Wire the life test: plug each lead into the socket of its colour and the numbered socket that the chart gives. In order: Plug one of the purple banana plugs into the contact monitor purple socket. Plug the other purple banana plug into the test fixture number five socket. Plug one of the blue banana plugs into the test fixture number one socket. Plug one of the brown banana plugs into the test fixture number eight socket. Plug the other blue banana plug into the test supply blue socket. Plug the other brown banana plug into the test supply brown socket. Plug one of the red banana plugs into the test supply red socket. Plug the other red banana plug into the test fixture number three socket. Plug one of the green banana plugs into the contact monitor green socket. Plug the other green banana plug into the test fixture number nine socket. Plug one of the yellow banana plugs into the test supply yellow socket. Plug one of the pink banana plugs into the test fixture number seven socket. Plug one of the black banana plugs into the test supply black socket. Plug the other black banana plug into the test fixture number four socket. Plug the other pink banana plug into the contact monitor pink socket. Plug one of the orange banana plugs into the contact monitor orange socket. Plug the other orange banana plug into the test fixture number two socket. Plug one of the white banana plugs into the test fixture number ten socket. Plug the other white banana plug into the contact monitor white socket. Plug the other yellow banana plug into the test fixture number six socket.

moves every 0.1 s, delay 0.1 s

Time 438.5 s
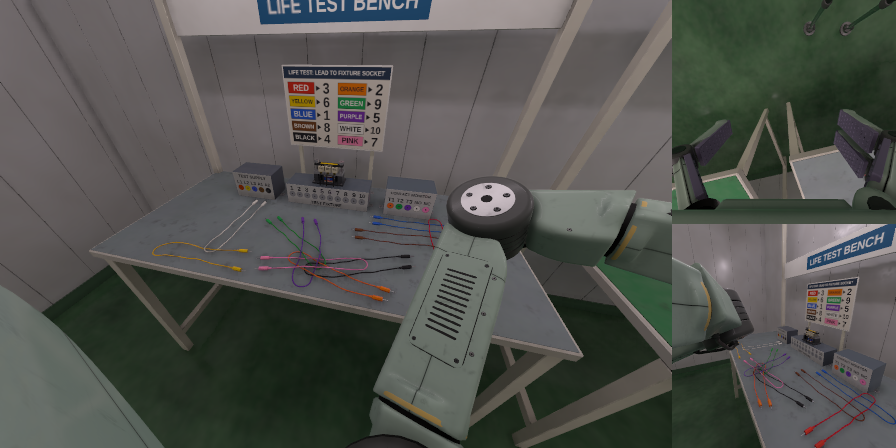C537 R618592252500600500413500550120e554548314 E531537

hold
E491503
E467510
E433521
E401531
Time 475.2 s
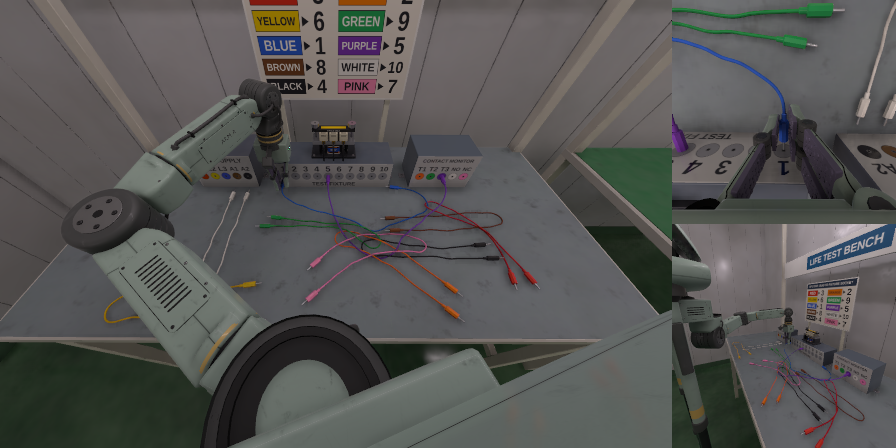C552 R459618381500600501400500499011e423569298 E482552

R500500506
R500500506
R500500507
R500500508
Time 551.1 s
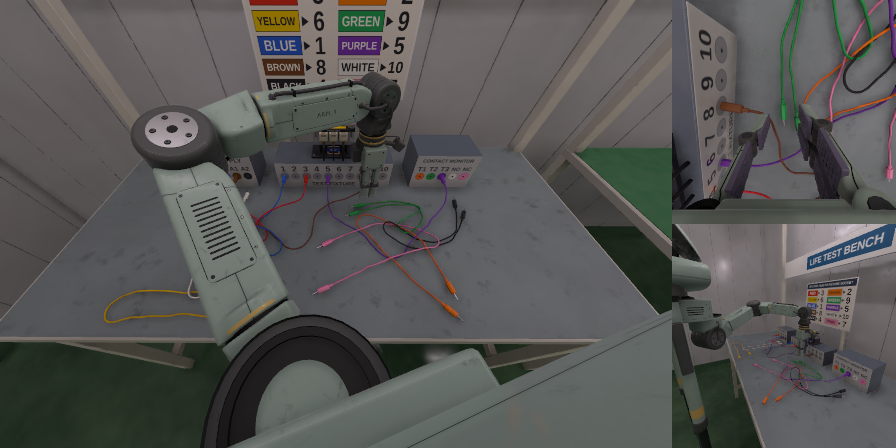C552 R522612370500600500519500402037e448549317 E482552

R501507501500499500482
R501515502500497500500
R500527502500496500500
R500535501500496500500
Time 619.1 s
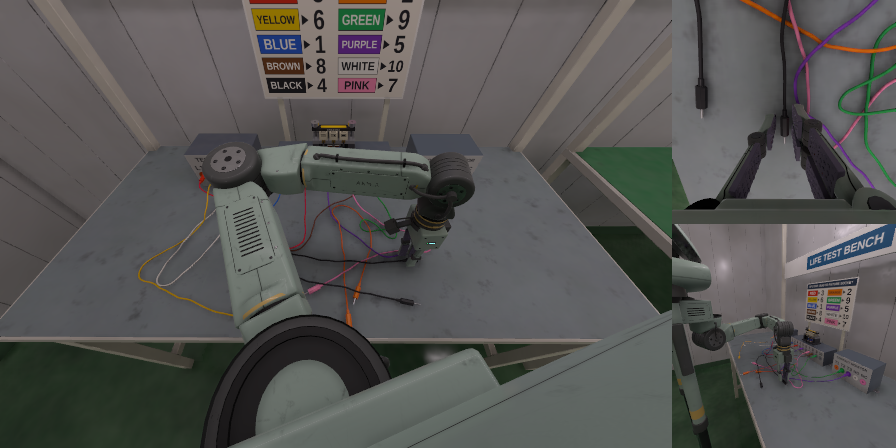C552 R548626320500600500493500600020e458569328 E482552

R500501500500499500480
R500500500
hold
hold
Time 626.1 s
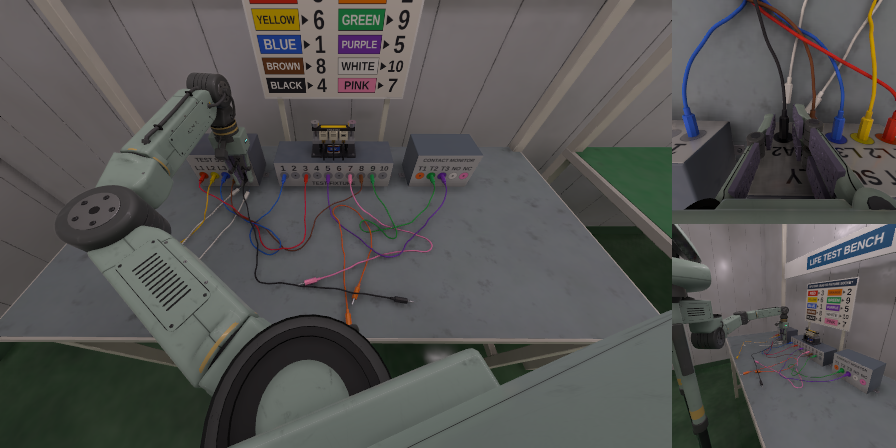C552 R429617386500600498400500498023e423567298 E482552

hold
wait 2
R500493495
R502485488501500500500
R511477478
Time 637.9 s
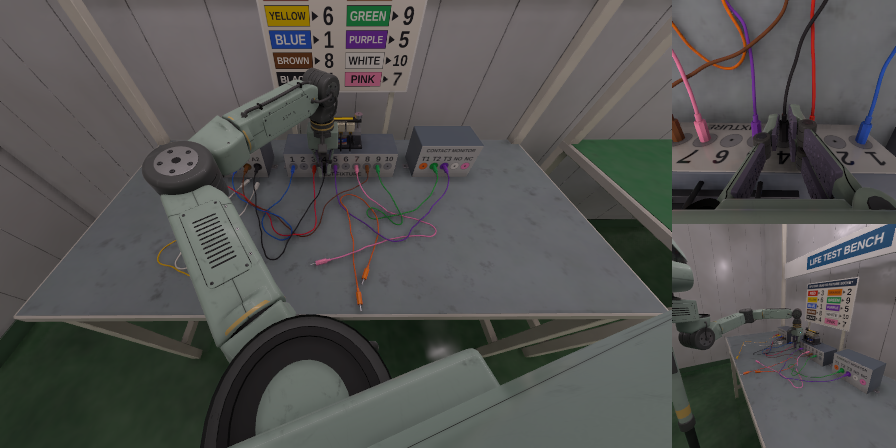C552 R492617397499600505400500498011e443562318 E482552

R500500511
R500500513
R500500514
R500501500500500500500
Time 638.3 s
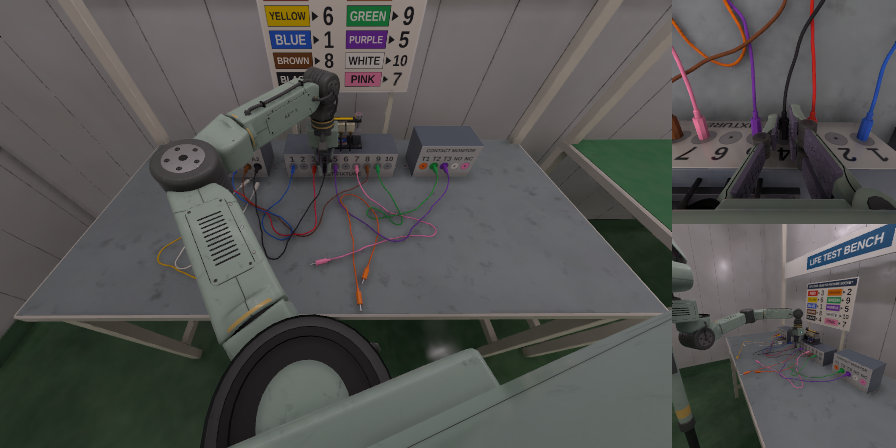C552 R492617398499600503400499498012e445562319 E482552

hold
hold
hold
hold
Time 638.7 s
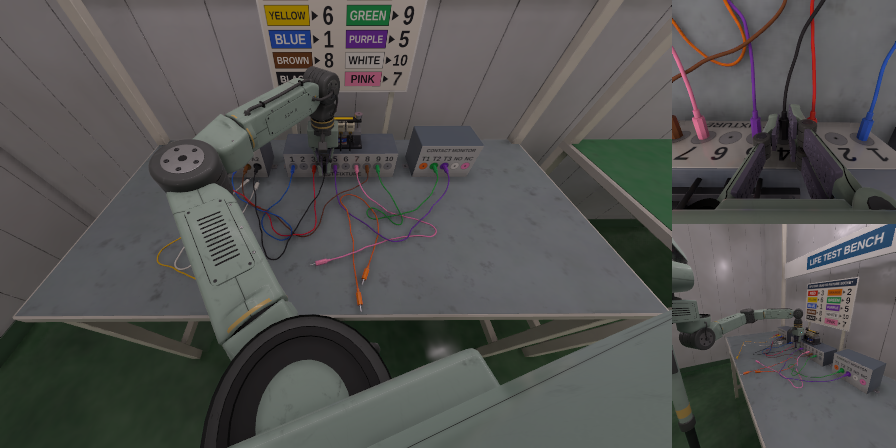C552 R492617397499600503400499498011e445562319 E482552

hold
R500501499
R500501498
hold
hold
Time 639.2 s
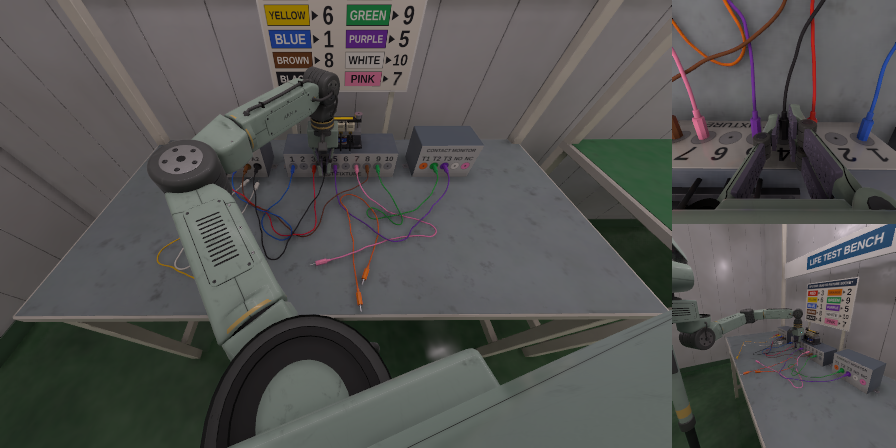C552 R492617397499600504400499498011e444562318 E482552

R501501499499500500512
R501501499499500499500
hold
R500501499
hold
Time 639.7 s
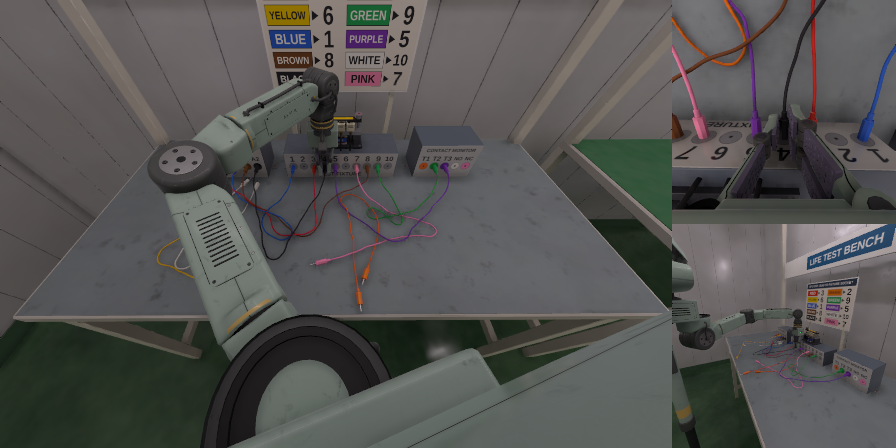C552 R492617397500600504400500498011e444562319 E482552

hold
hold
R500500500
hold
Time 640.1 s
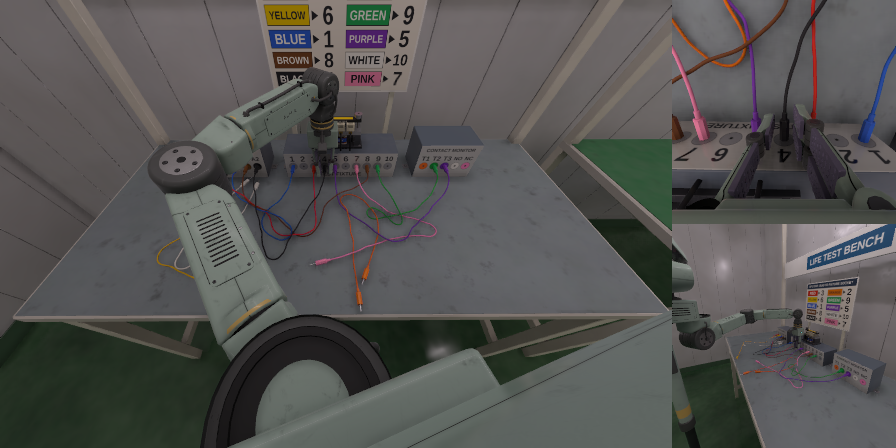C552 R492618397500600503400500498023e444563319 E482552

hold
R500494496
R499486490499500500513
R493478481498500500500
R485474472497500500500e482484481
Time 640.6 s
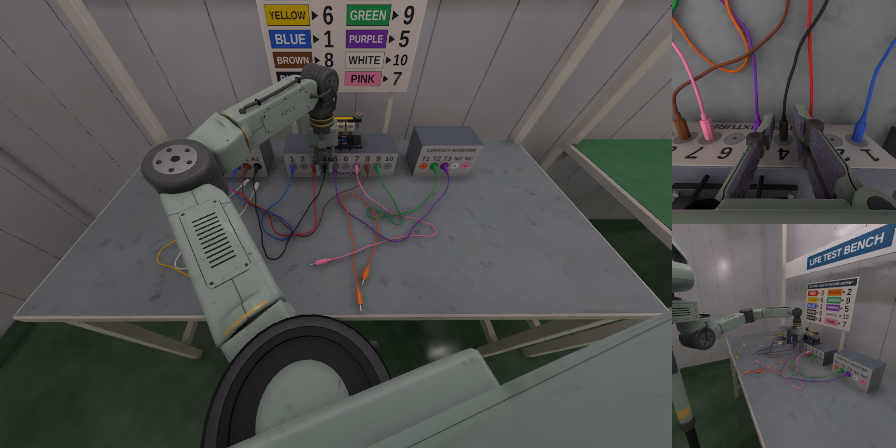C552 R491612393500600502400500498027e442560316 E482552

R470482466e471487471
R457491463e463494462
R448499462e461499457
R447501462e464500454
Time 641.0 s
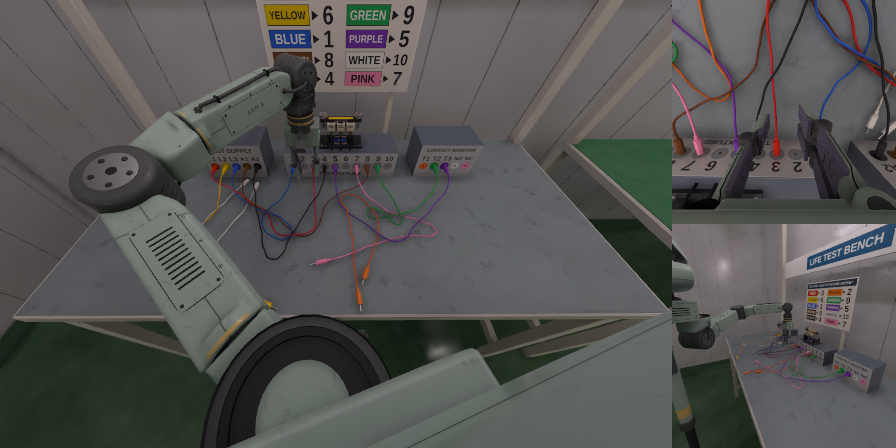C552 R477607380500600501400500498036e431556306 E482552

R445501461e466504451
R446501461e470505449
R445501461e475503449
R447501462e479504449
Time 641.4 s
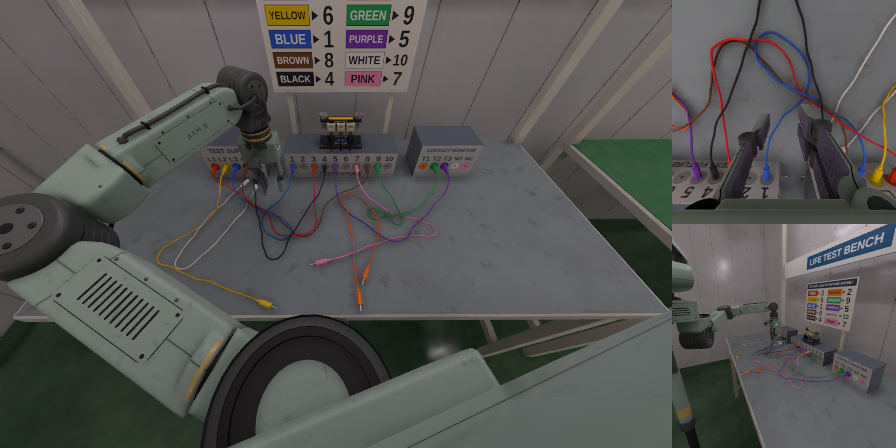C552 R452608361500600501400500498036e414558279 E482552

R445501461e483505450
R447501462e487506452
R446502461e490506452
R447502462e493507453
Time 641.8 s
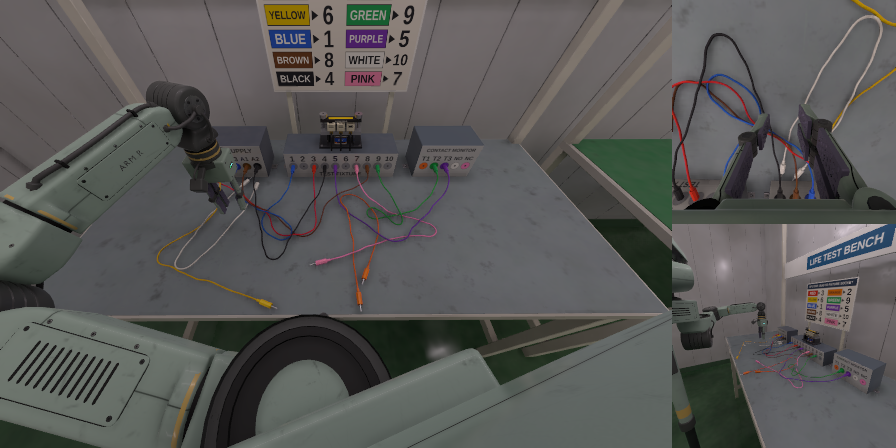C552 R431608346500600500400500498036e409560262 E482552

R447504463e496507457
R448507463499502500500e498509460
R453512466499503500500e500509464
R458516470499504501500
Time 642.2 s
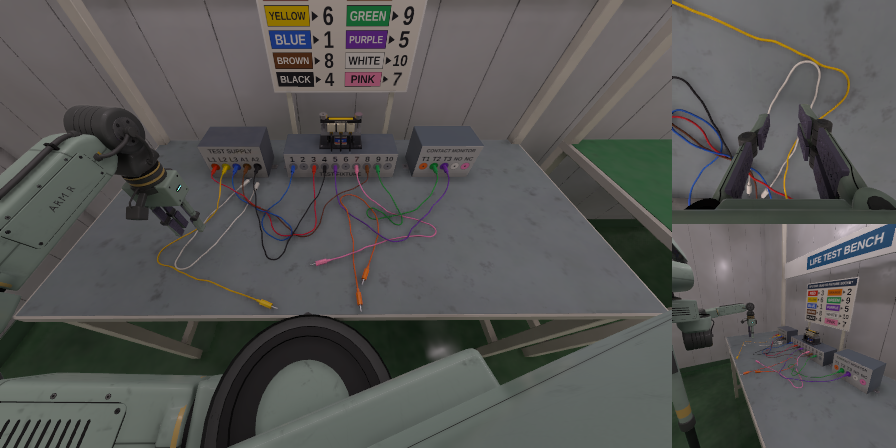C552 R407611328501600500400501500036e407565239 E482552

R470515479500503501500
R482511487500503501500
R492505494
hold
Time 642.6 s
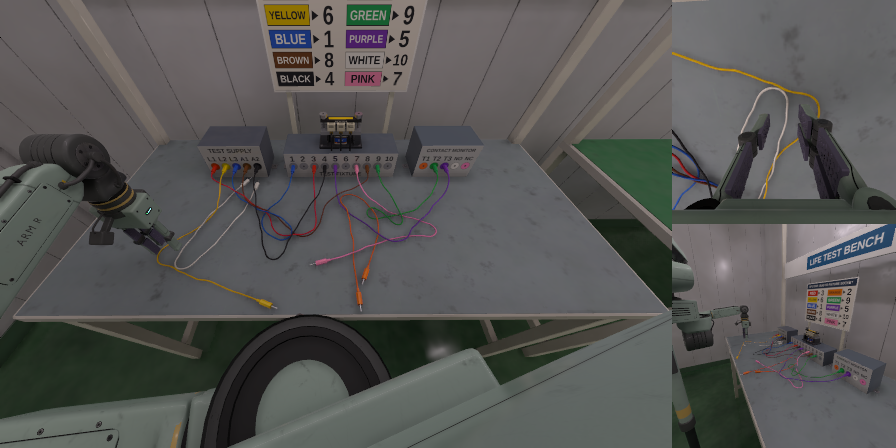C552 R398616322500600500400500504036e407568233 E482552

hold
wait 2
R500506501500500500484
R499512501
R499521501
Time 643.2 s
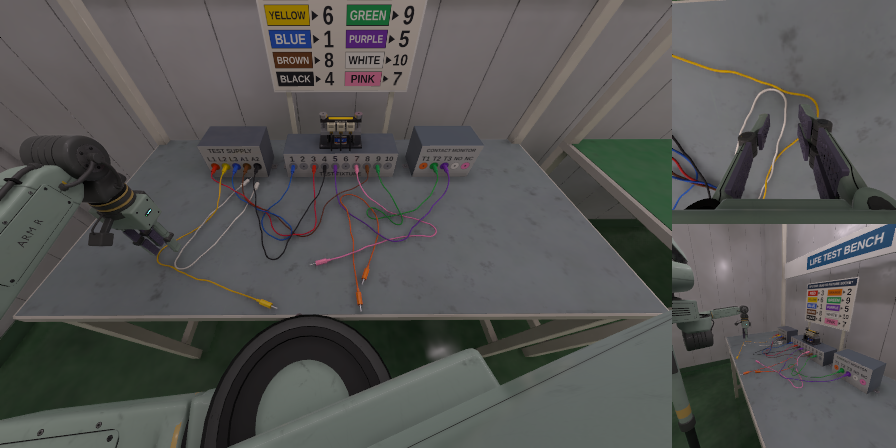C552 R397618322500600500400500504035e407570233 E482552

R499526501e499511501
R500524501e499510501
R500516500e500505498
R500507500e500503500
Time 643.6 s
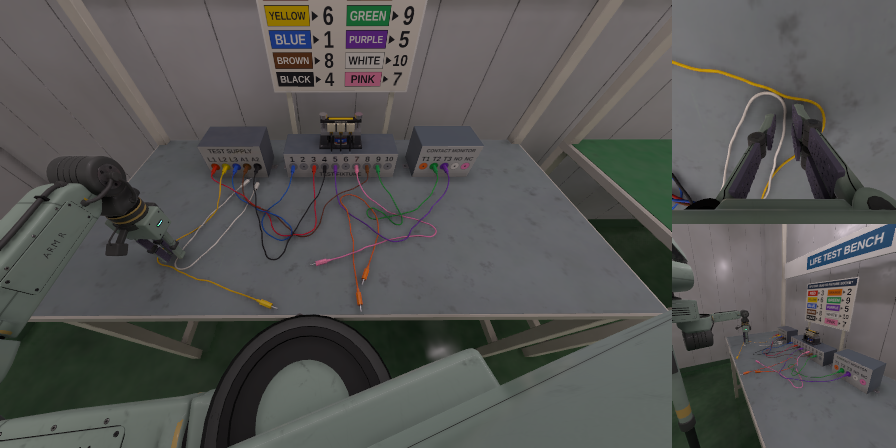C552 R397627322500600500400500504020e407574233 E482552

R500502500500500500480e500501501
hold
R500501500
hold
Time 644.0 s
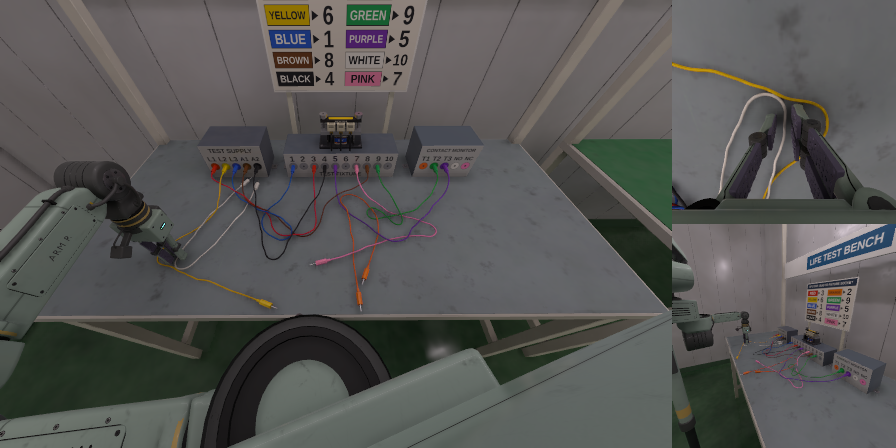C552 R397628322500600500400500504016e407574233 E482552

hold
hold
hold
hold
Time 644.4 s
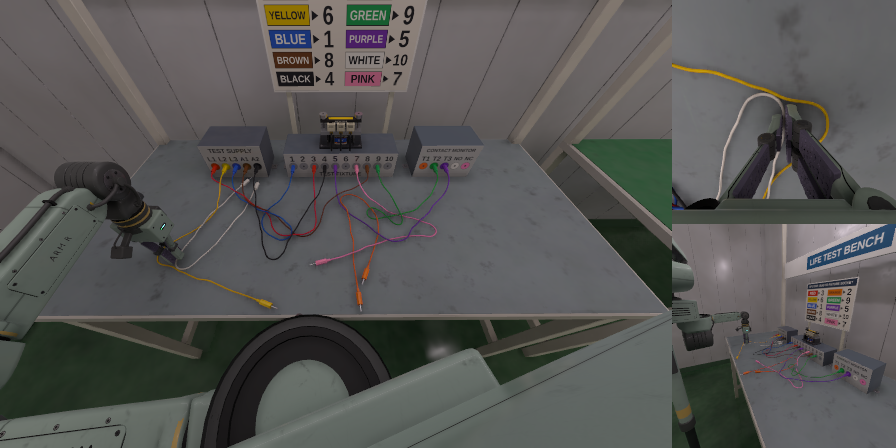C552 R397628323500600500400500504003e407574233 E482552

R499493497500499500500
R497484494501497500500
R494474491502496500500
R492468489502495499500
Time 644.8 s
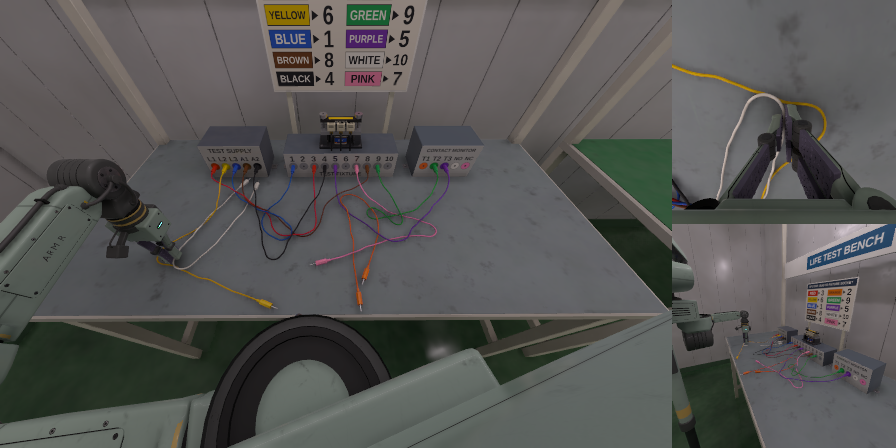C552 R397625321500600501400500502003e407573232 E482552

R491466489502494499500e504483489
R491466489502494500500
R490466489502493500500
R489467489503492500500
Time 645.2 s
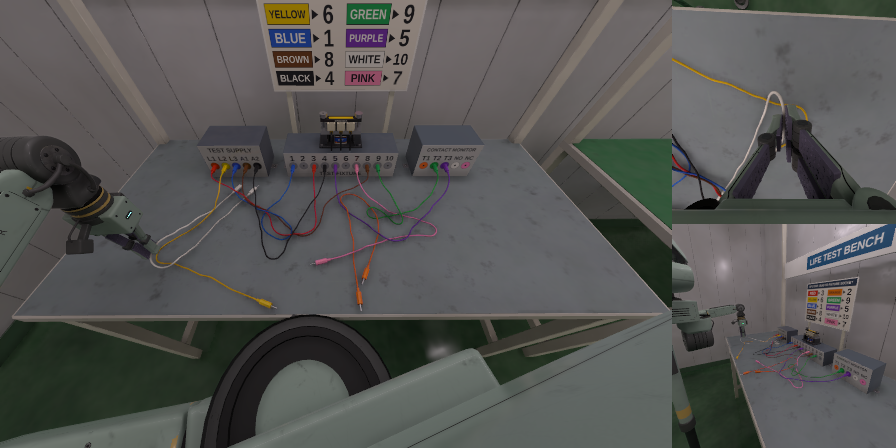C552 R393610317500600504400500494003e409566227 E482552

R489468490503492500500
R488468490503491501500e505484491
R488467490504491501500e506482490
R489466492504491501500
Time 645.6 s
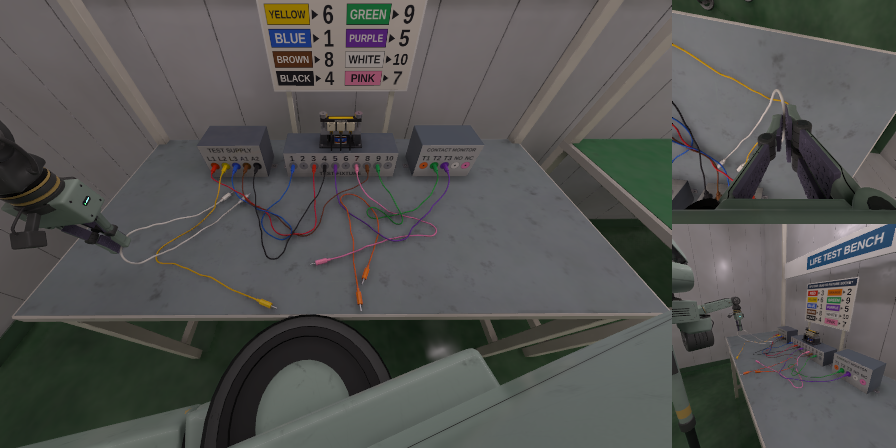C552 R387595311498600509402500480003e412559222 E482552

R491467494504491501500
R492466495504490502500
R494464497505490502500e506483497
R496464499505491502500e506482499
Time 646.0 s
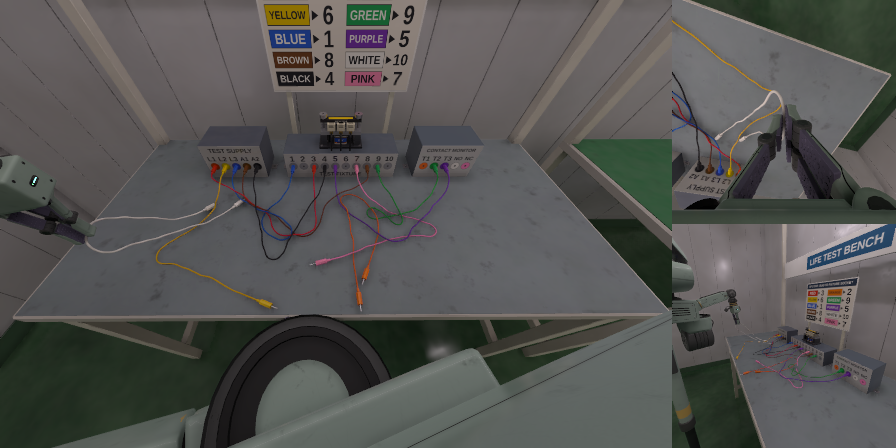C552 R384582309495599514405500468003e413555220 E482552

R497464501504492502500e506482501
R498464502504492502500e506481502
R499464504505491502500
R500464505505491503500
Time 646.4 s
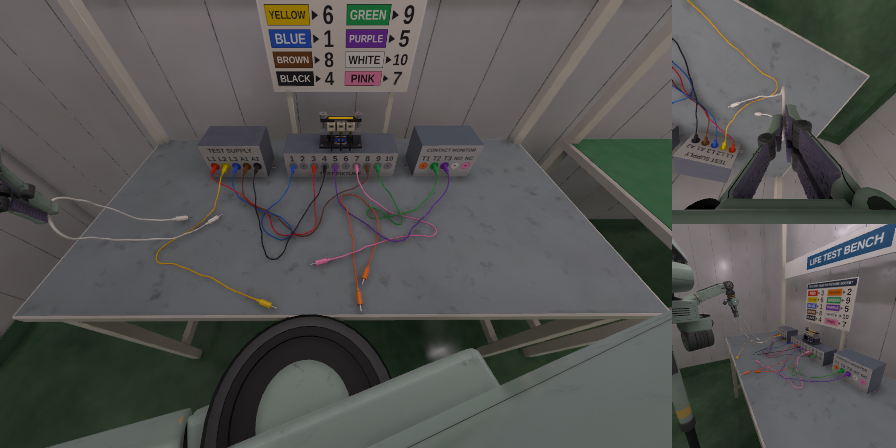C552 R383566309490598520410500457003e416547220 E482552

R501466505505492503500
R501465506505492503500
R502465506504492503500e499494514
R502464506504492503500e494501520
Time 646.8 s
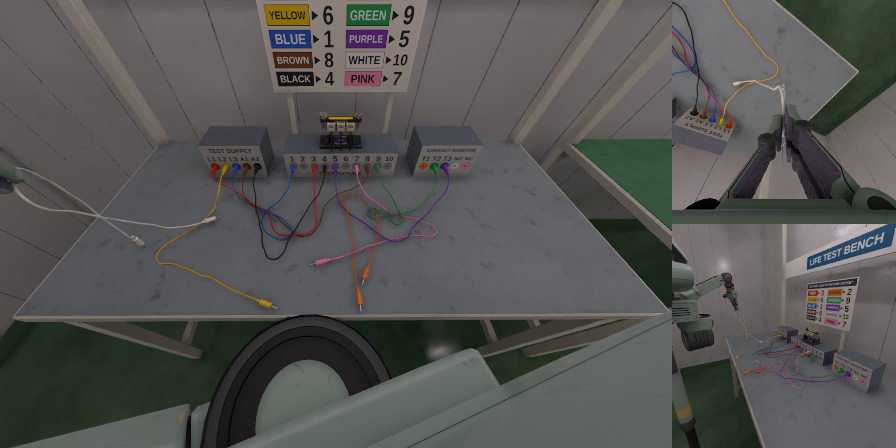C552 R383551311484595526416500446003e418540223 E482552

R501465506504492503500e496499519
R500466506504492503500e499494518
R501471505504493503500e499496517
R501480503502495503500e498499514
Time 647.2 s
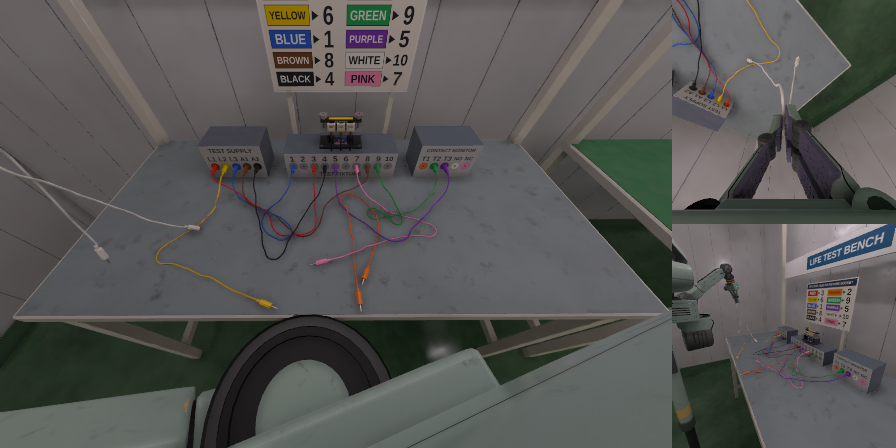C552 R383536314477593529423500436003e416539231 E482552

R500490501501497502500e498501509
R500496501e499500504
hold
hold
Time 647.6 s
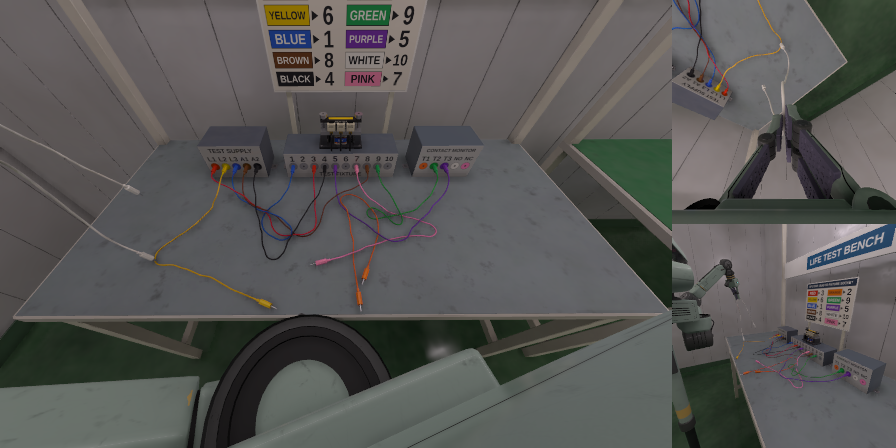C552 R384530315473591530427500432003e416539235 E482552

hold
hold
hold
hold
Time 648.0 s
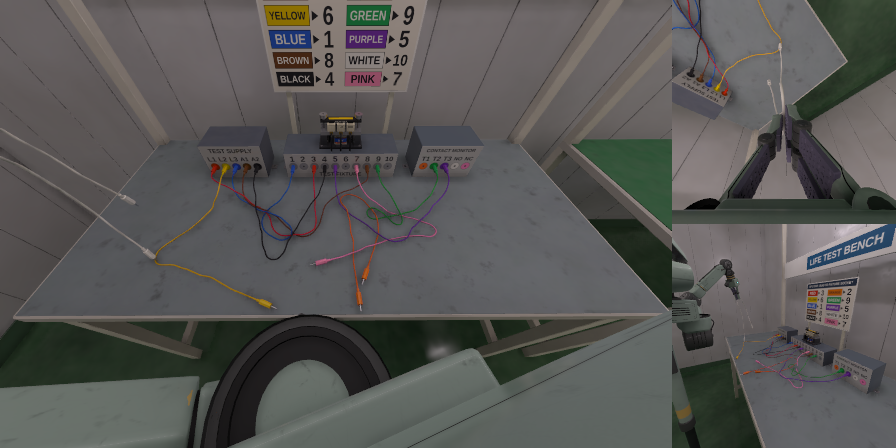C552 R384530315473591530427500432003e416539235 E482552

hold
hold
hold
hold
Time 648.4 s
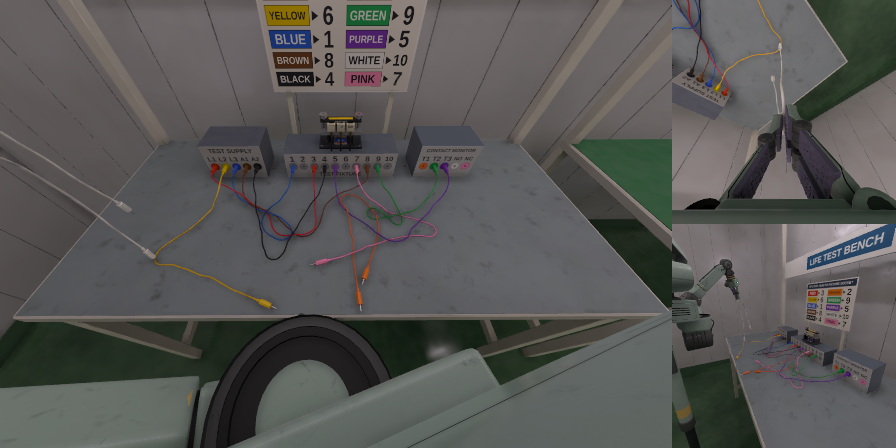C552 R384530315473591530427500432003e416539235 E482552

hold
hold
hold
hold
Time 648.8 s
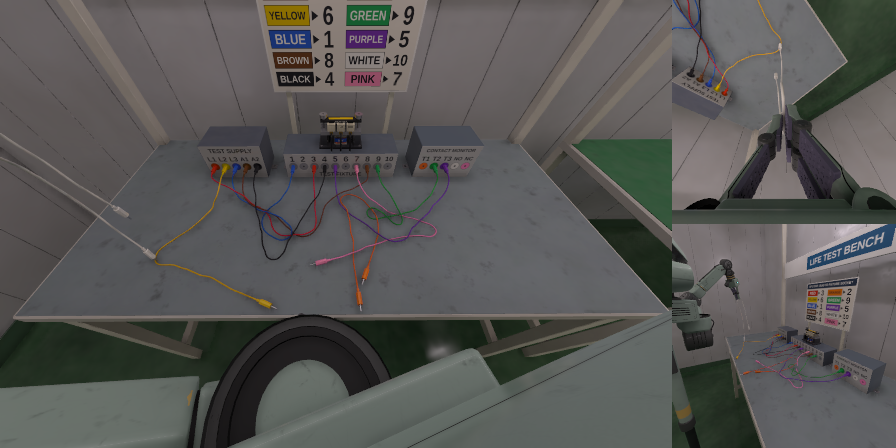C552 R384530315473591530427500432003e416539235 E482552

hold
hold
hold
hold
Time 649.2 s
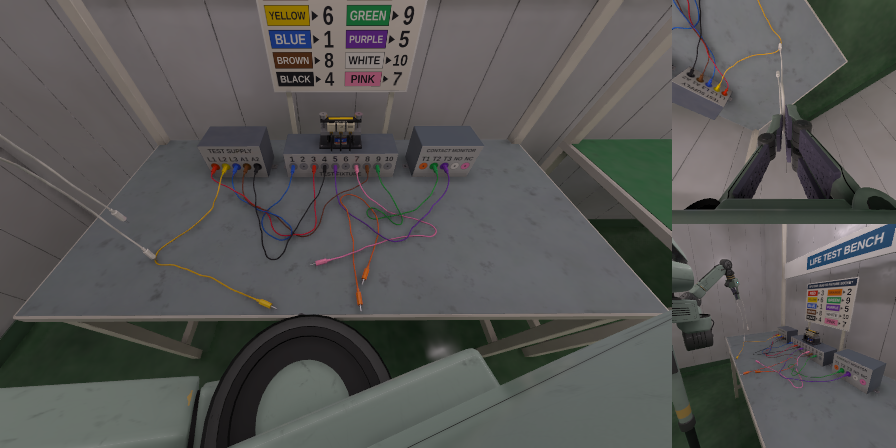C552 R384530315473591530427500432003e416539235 E482552

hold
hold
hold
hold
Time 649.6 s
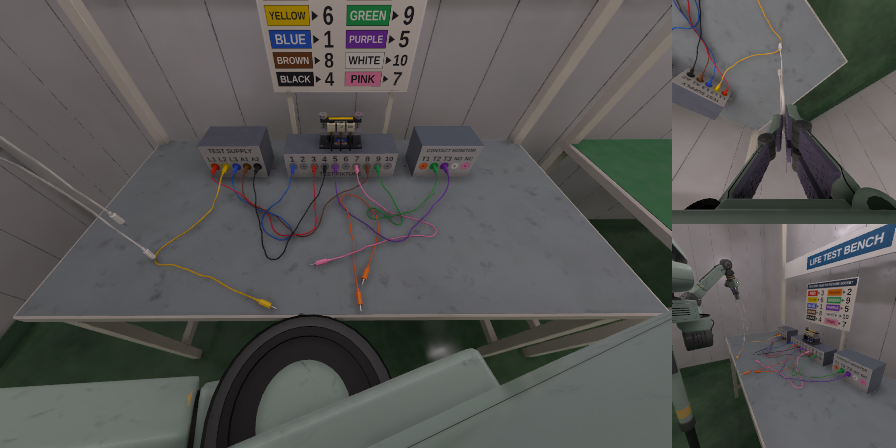C552 R384530315473591530427500432003e416539235 E482552

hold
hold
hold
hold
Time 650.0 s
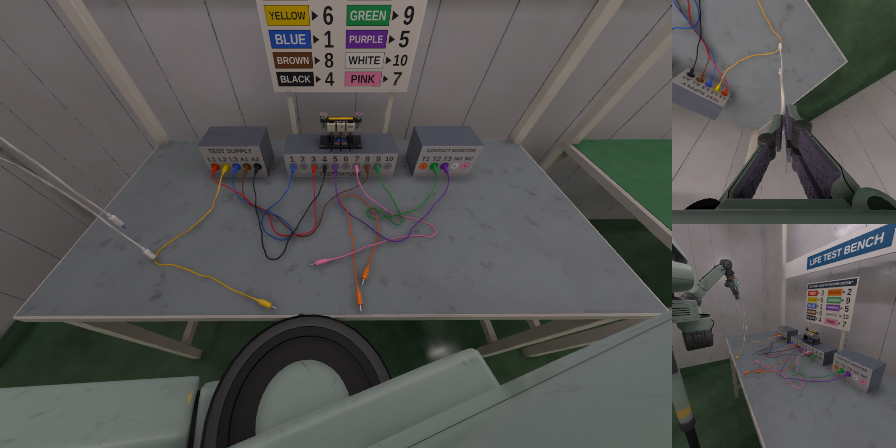C552 R384530315473591530427500432003e416539235 E482552

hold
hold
R508500501500501500500
R519499502500503500500
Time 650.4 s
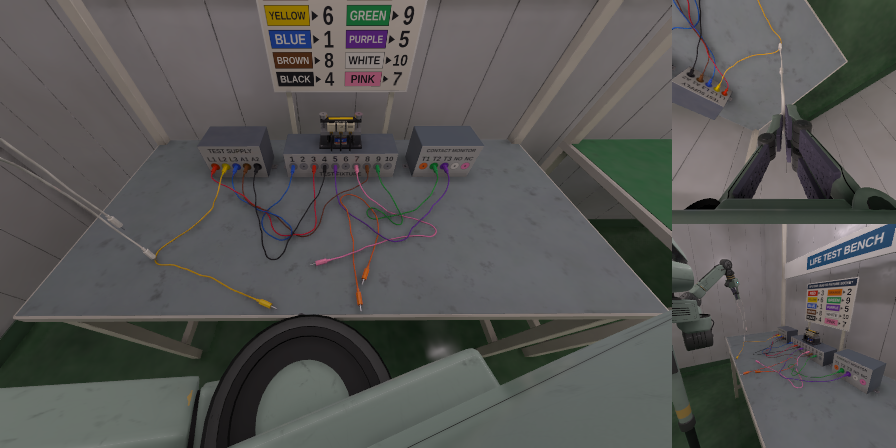C552 R384530315473591530426500432003e416539235 E482552

R534498503501505500500
R546498505501506500500e501500497
R552498506500507500500e502497499
R554497506500508500500e502496502
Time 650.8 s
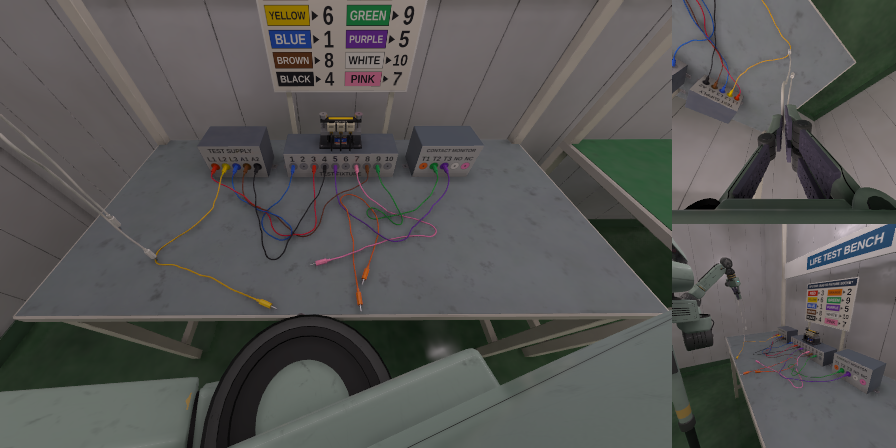C552 R397530316474591532422500437003e416539234 E482552

R556497506501508500500e501495505
R555498506501507499500e502494507
R556498506500508499500e501494512
R554498506500508500500
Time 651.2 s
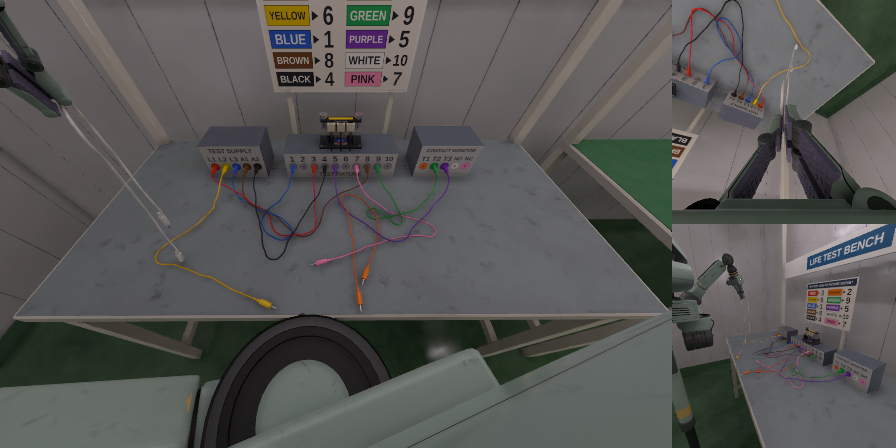C552 R423529319477590536415500447003e417536237 E482552

R549503505500508499500
R543509505499508498500
R525520503496508497500e498504503
R508531501494507497500e499505490
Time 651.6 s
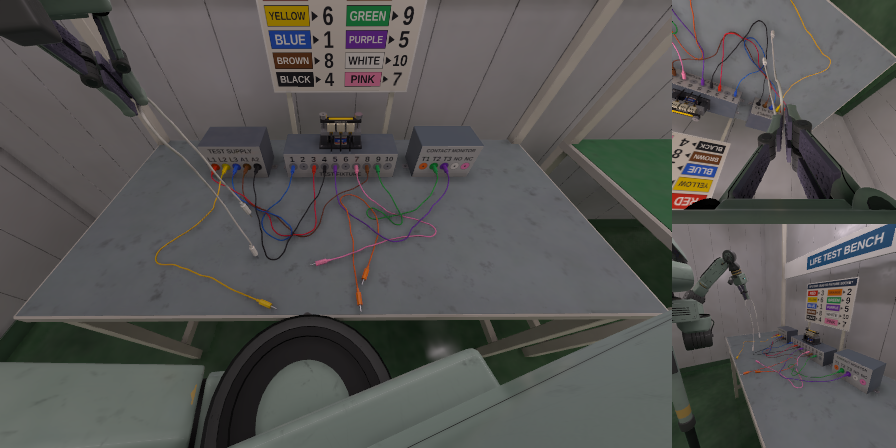C552 R441530321481591538411500455003e417535241 E482552

R495535499494505497500e497509484
R490535498494505497500e496511485
R486535499494505497500e499507483
R482535499493504497500e498509485
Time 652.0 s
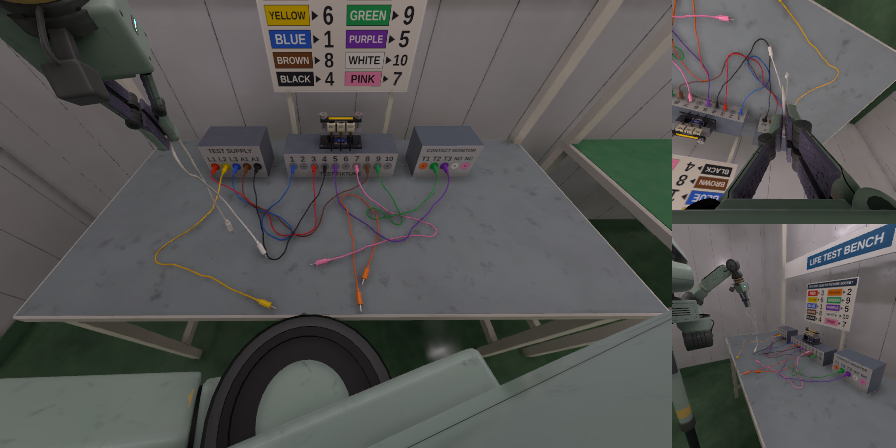C552 R441544321488594531407500463003e416538236 E482552

R475533498494504498500e494516491
R467533499494505498500e495515489
R460531500495504499500e499509487
R455529500496504499500e497512491
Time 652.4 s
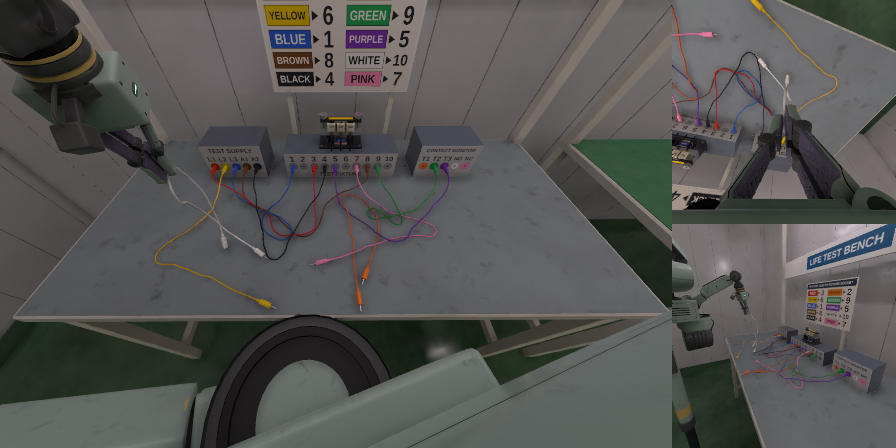C552 R428561321494597522404501471003e414545229 E482552

R454526500496504499500e495514496
R453527500496503500500e499505495
R452528500496503500500e500503497
R453527500496504500500e496510503
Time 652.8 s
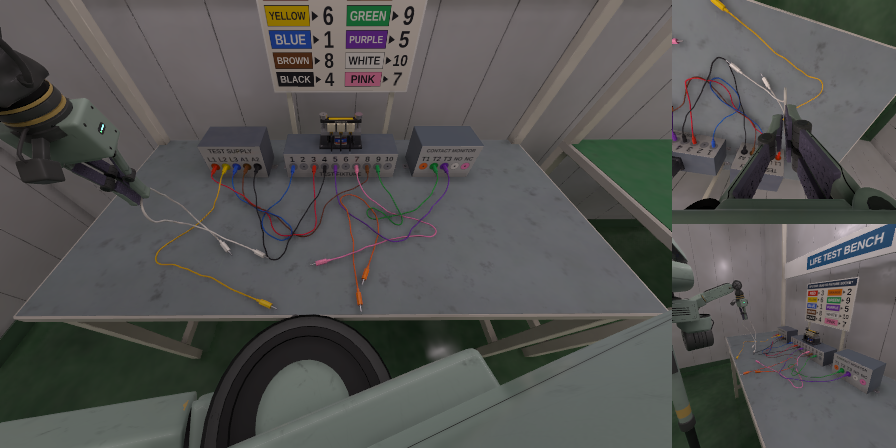C552 R411572321497599517403501475003e413548228 E482552

R454529500496504500500e494515507
R455531500497503501500e494516507
R456532500497503501500e494516509
R456532500496503500500e494515513
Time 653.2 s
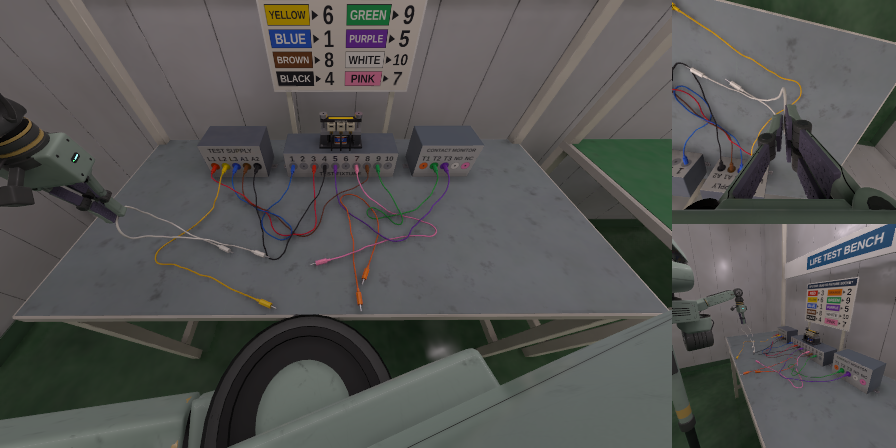C552 R391584320499599511402501481003e411553230 E482552

R457534500496503500500e494515515
R458535500497503501500e495514514
R458536500497503501500
R459537500497503501500
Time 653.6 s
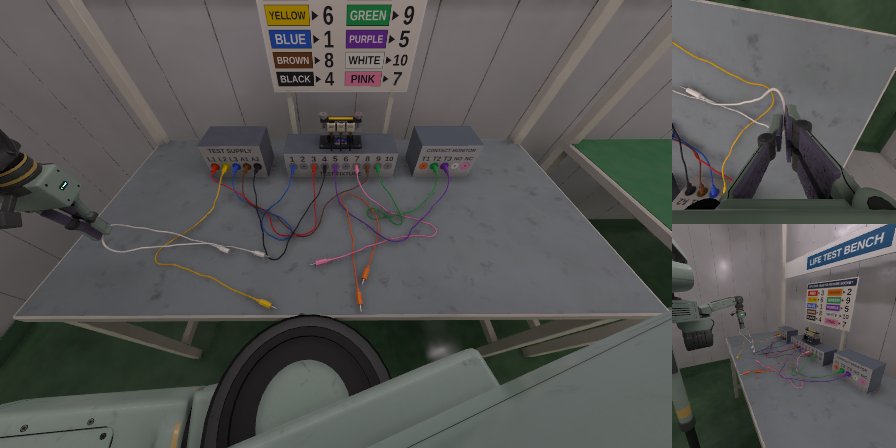C552 R371601320500600505401501486003e408562238 E482552

R461538501497502501500
R464537501497502501500
R470534501
R474533501499501501500e499513517
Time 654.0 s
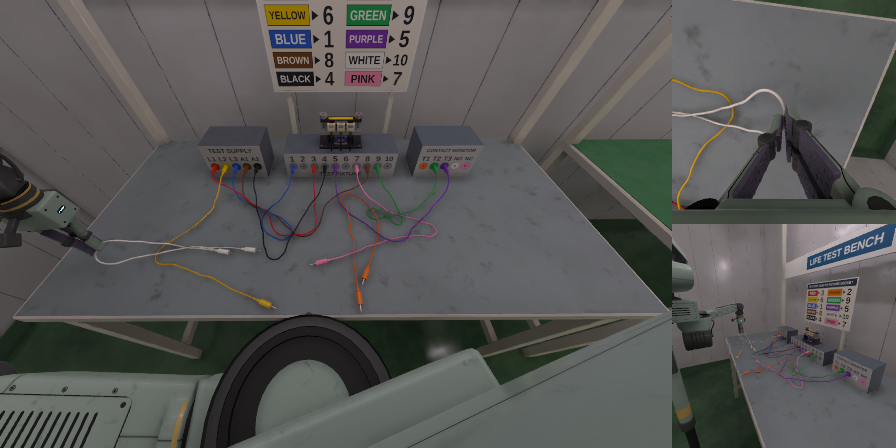C552 R357615320501600501401501489003e406568245 E482552

R482527501e500508511
R488519501e500507507
R494510501
hold
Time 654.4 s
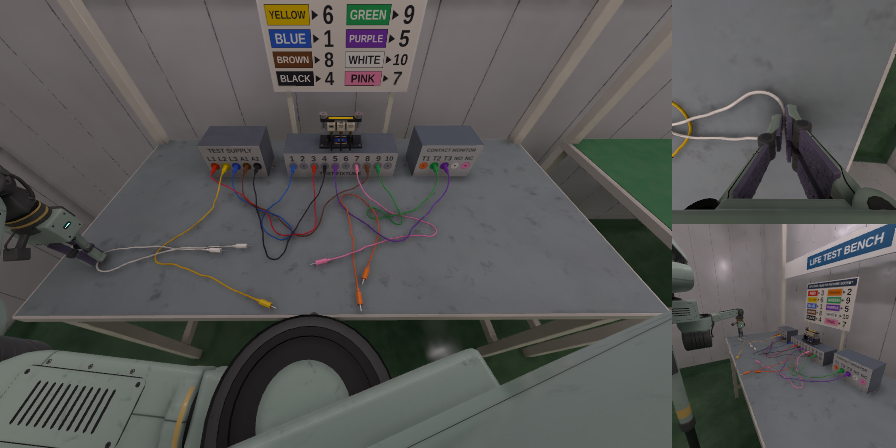C552 R348627319501600500400501490003e406572251 E482552

hold
hold
R500500500
hold
R500500500500500500521
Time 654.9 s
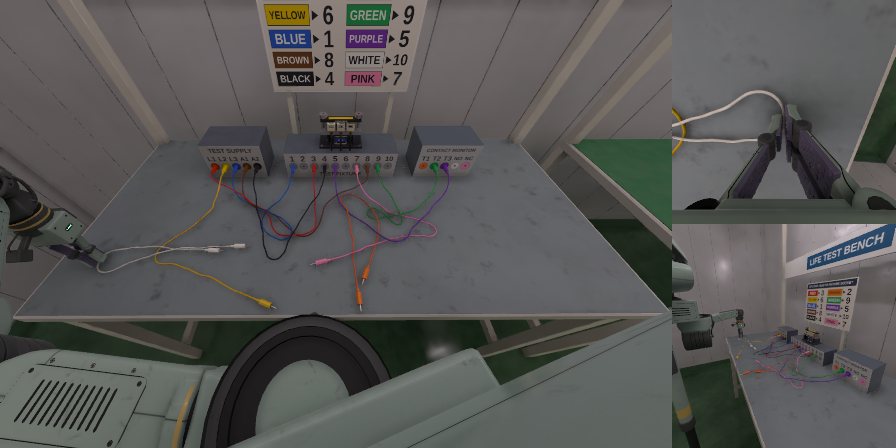C552 R348628320500600500400500490003e406573251 E482552

hold
hold
hold
hold
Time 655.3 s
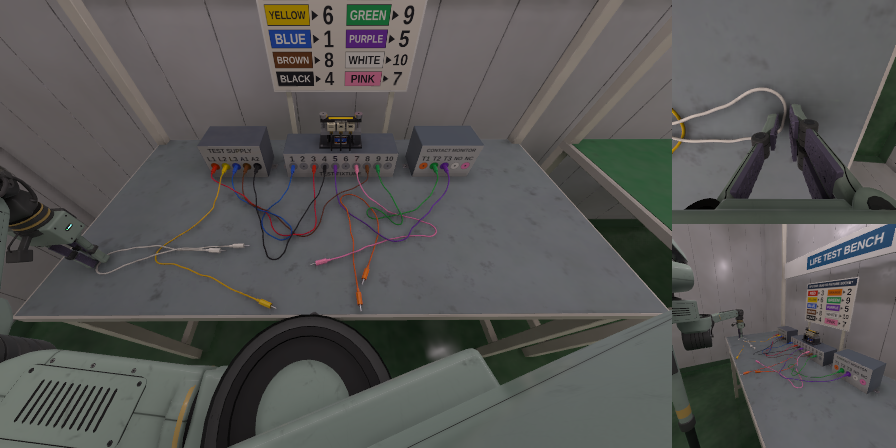C552 R348628320500600500400500490022e406573251 E482552

hold
hold
hold
R500492500
R500482500
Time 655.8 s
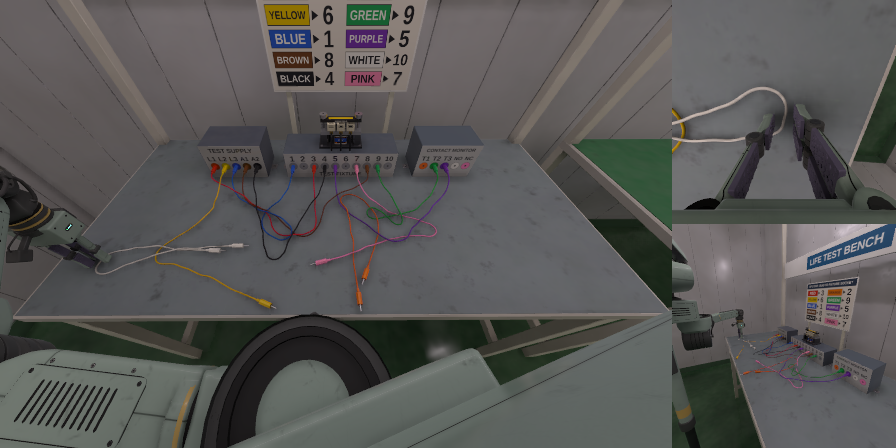C552 R348627320500600500400500490024e406573251 E482552

R501466500
R504456500500500500512
R516457498e503477490
R531468496
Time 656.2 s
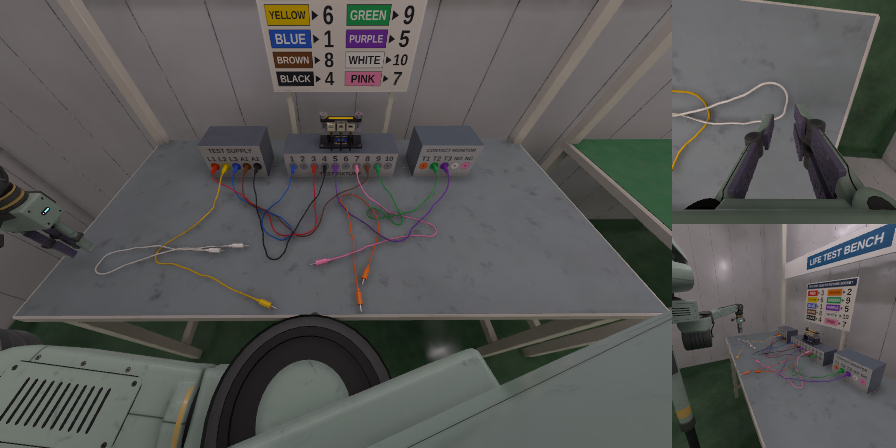C552 R349612320500600500400500490029e407567252 E482552

R547479493500500500500
R559488492e503495459
R566491491e504496461
R567491491e507487467
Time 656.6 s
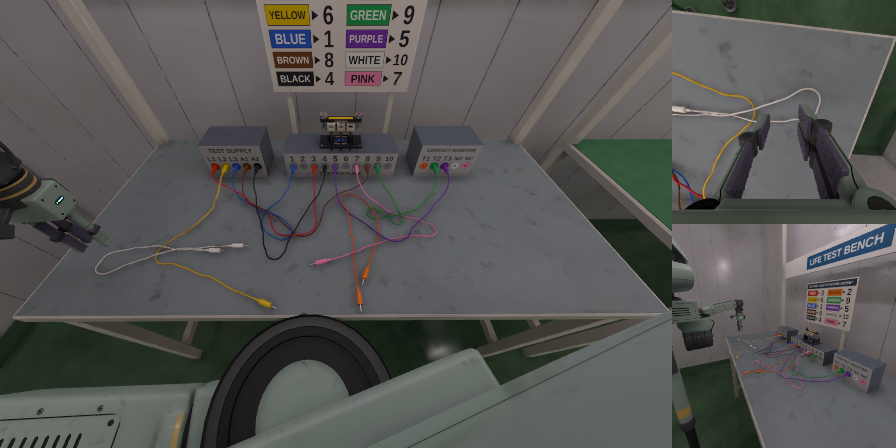C552 R371604317499600500400499490036e408562238 E482552

R565492491e509481473
R566492491e509482477
R562492491e507489482
R556493492e506491487
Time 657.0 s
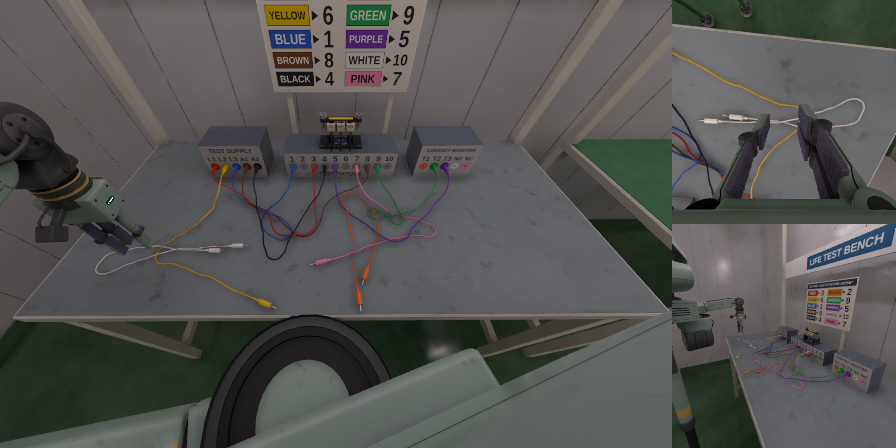C552 R398600313498600500400498490036e411555226 E482552

R542495494
R526497497
R512499499
R504500500
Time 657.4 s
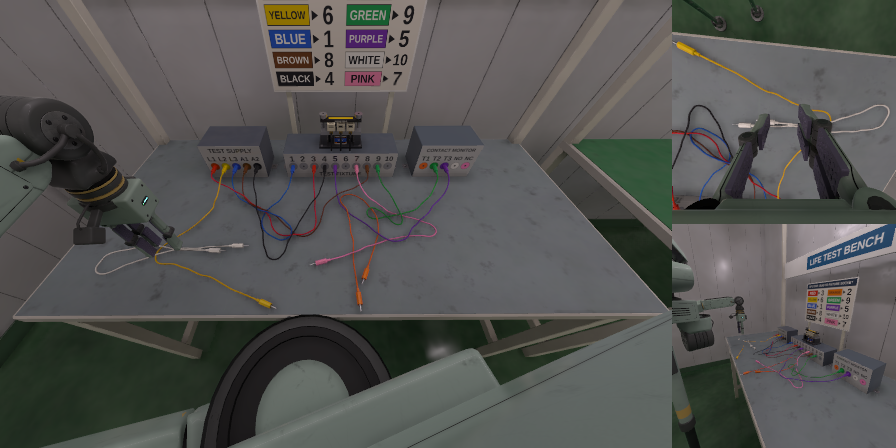C552 R413598311499600500400499490036e413552222 E482552

hold
hold
hold
B499497500
B498493500
